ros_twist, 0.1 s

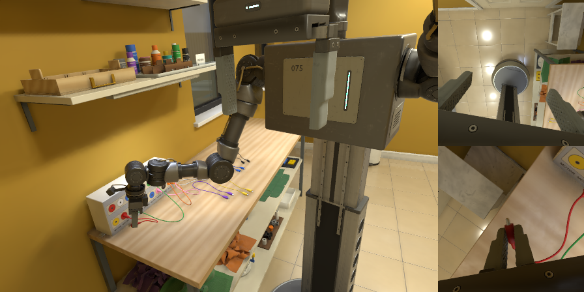R 514 -515 115, 19 -9 -98, -44 -90 0, 12. L 574 128 641, 0 0 -100, 0 -100 0, 110. Base. Camera 819 290 717, -65 -66 -38, -69 72 -8

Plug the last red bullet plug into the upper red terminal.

right_twist: {linear: {x: 0.001, y: -0.093, z: 0.070}, angular: {x: 0.00, y: 0.00, z: -1.49}}
right_gripper: {position: 0.000}
left_twist: {linear: {x: 0.000, y: 0.000, z: 0.000}, angular: {x: 0.00, y: 0.00, z: 0.00}}
left_gripper: {position: 0.110}
cmd_vel: {linear: {x: 0.000, y: 0.000}, angular: {z: 0.00}}
